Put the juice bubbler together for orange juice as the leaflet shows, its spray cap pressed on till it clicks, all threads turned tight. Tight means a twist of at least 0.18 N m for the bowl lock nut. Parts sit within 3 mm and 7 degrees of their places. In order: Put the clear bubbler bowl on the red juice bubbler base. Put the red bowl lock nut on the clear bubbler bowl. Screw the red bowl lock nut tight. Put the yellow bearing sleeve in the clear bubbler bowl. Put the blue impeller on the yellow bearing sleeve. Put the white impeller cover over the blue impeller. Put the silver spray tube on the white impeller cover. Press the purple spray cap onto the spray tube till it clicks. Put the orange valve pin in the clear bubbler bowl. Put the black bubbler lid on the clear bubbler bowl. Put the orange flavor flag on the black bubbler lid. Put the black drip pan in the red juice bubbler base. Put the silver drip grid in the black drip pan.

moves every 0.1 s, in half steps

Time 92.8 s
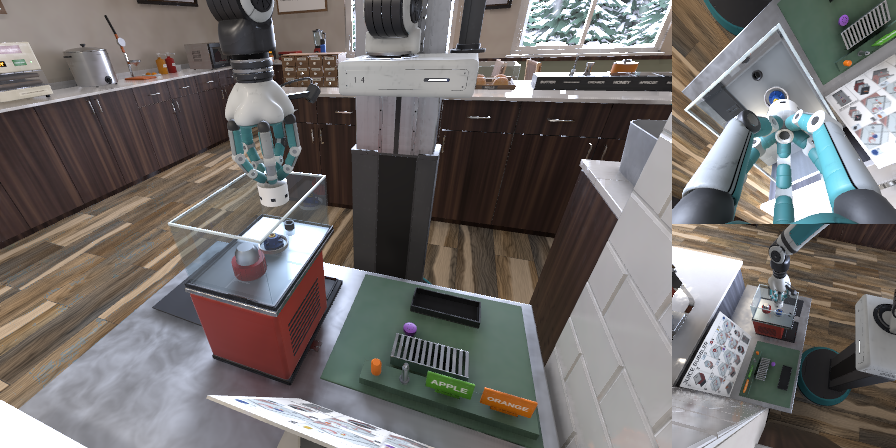C532 R467555380501600500464500407016t500484646i515495646m510513646r490513646l485495645e508418439

R463598517
R485580507
R497554503
R500524502
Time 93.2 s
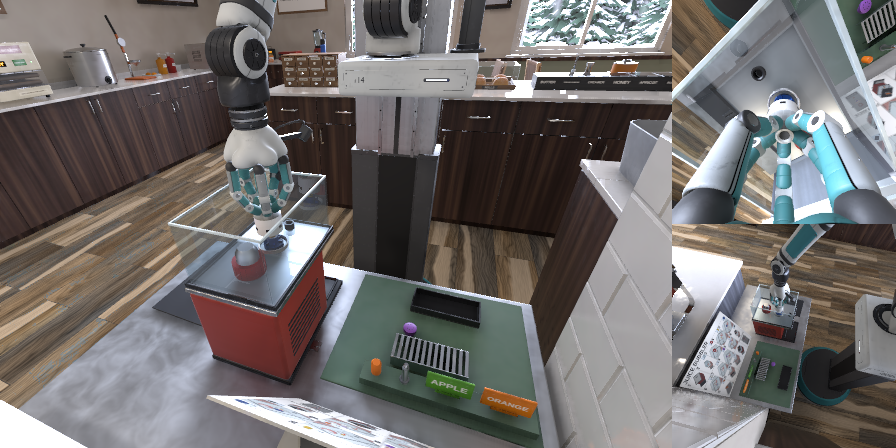C532 R463570381500600500464500407016t500484646i515495646m510513646r490513646l485495645e500426432

hold
hold
hold
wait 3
R502500502m487486489r513487490
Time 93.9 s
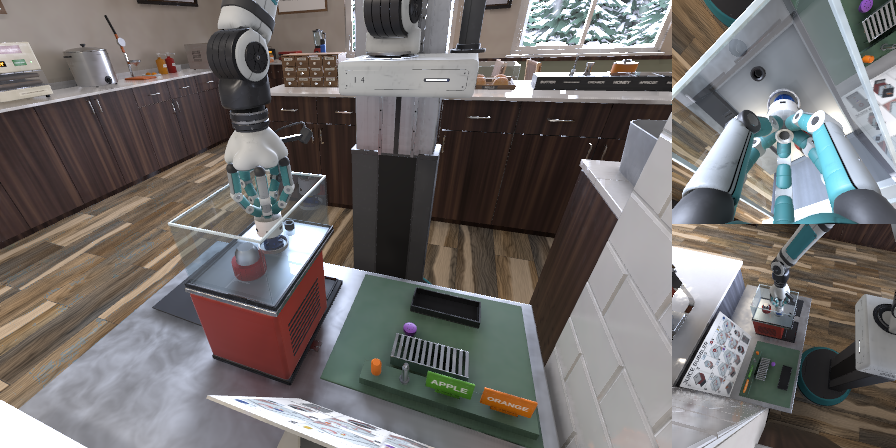C532 R463570381500600500464500407016t500484646i515495646m510513646r490513646l485495645e500427431

hold
hold
hold
R500500502
R500504502500500498500
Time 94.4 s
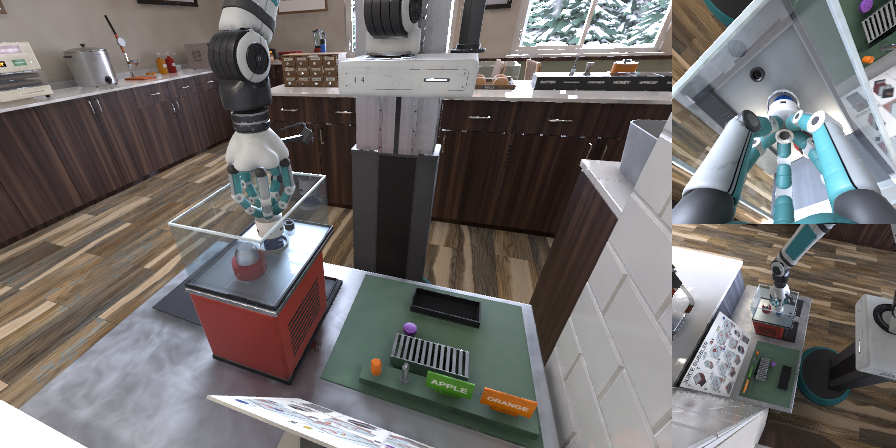C532 R464571381500600500464500407016t500484646i515495646m510513646r490513646l485495645e500427431

R499508504
R499510504
R499510504
R500510502
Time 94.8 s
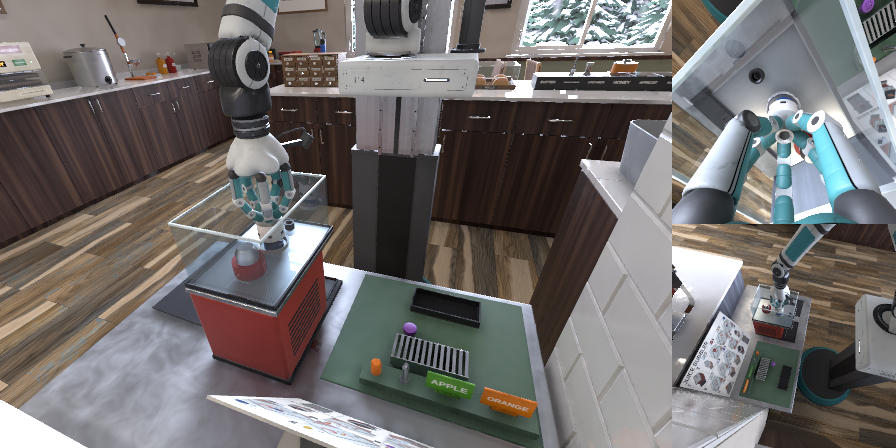C532 R464573381501600500464500407016t500484646i515495646m510513646r490513646l485495645e499428430

R500510502
R500510502
R500510502
R500510502
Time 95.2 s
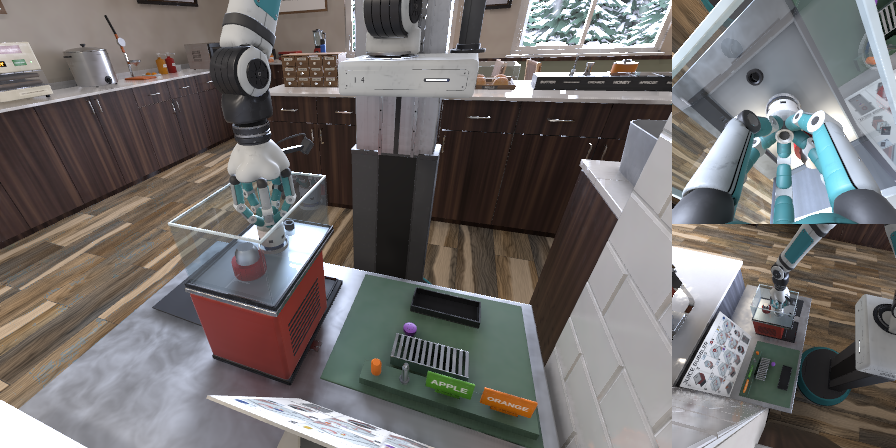C532 R464576381501600500464500407016t500484646i515495646m510513646r490513646l485495645e498430429

R500510502m488485489r513487489l513504493
R501510504
R501510504
R498508502
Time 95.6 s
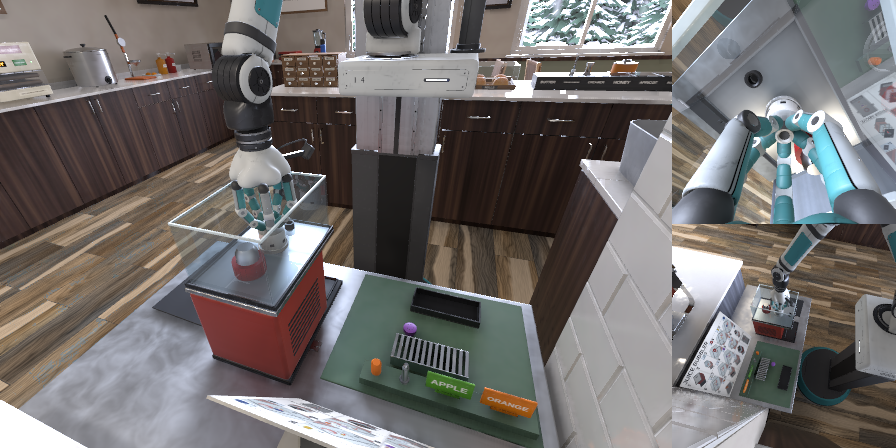C532 R464579381501600500464500407016t500484646i515495646m510513646r491513646l485495646e497431428

R498508502
R500508502
hold
hold
Rt500509495i489503494m492490493r509491493l509503495
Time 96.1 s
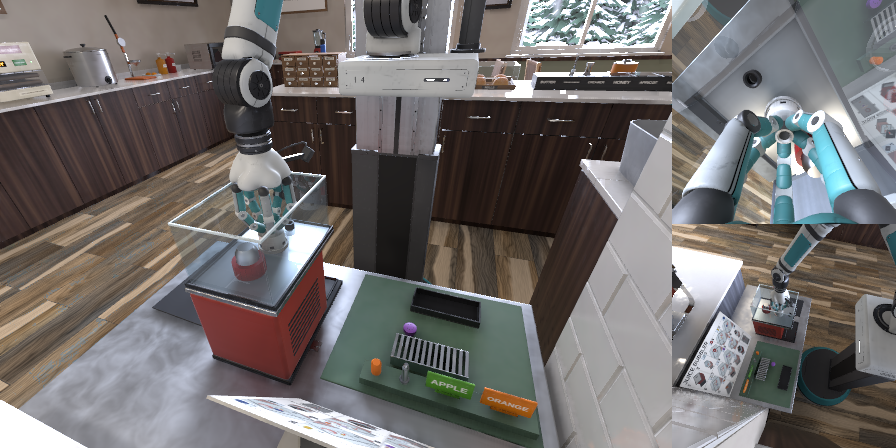C532 R464579381501600500464500407017t500484646i516495646m510514647r490514646l485495646e496432427

R500500502t500502499i497501499m498497499r502498499l502501499
Rt500499500i501500500m500501500r500501500l499500500
hold
Rt500499500m500501500r500501500l499500500
Ri501500500m500501500r500501500
Rt500497500i503499500m502503500r498503500l497499500
Rt500492499i508497499m505506499r495506499l492497499
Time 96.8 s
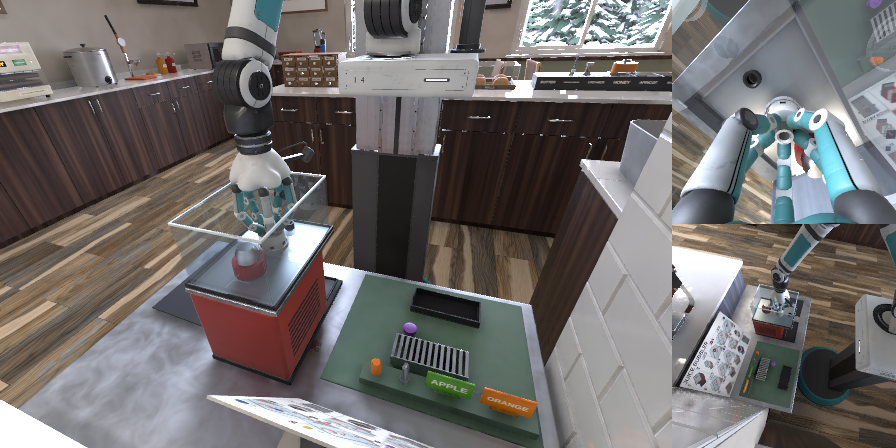C532 R464580381501600500464500407024t500481647i519494646m512516647r488516646l482494646e496432427

Rt500493500i506497500r496505500l493498500
R500494502t500499500i501499500m501501500r499500500l499500500
R500476502l502501501
R502454500
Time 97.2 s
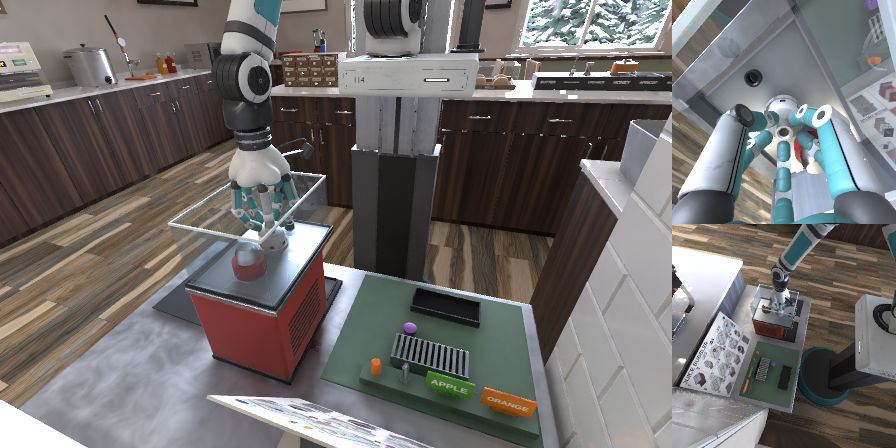C532 R464577381501600500464500407030t500477646i522493646m514519646r486518646l479493646e497431428

R509426484500498498500r501499500
R517408465500496498500m499499500
R530406440500494500500
R542420421500492500500i500500501
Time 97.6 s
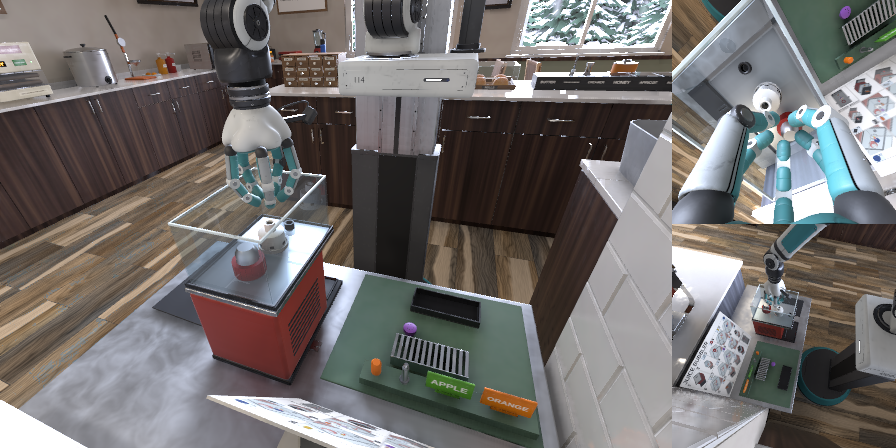C532 R468558371501600500467500406028t500478646i521493646m513518646r487517646l479494646e504423433

R559450407500490500500
R573482406500490500500
R587510413500492500500
R592530424500492500500
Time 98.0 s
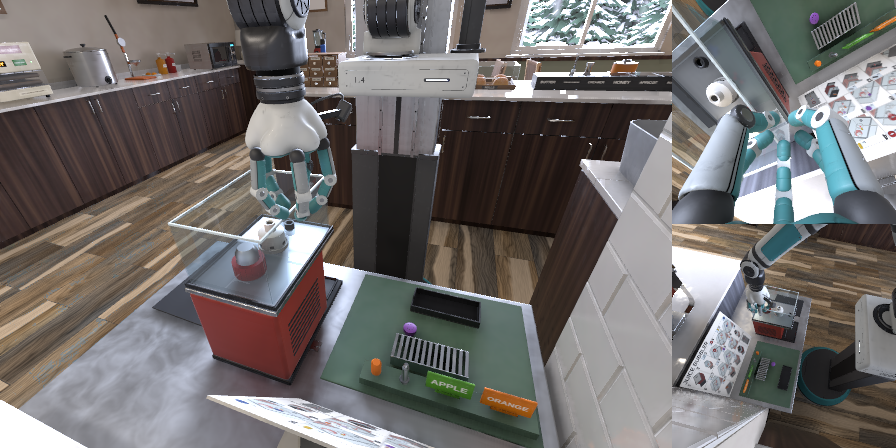C532 R485556351500600501473501404028t500478646i521493647m513518646r487517646l480494646e512426425

R583560442498492500500
R572586457498494500500
R561604470498494498500
R556610477
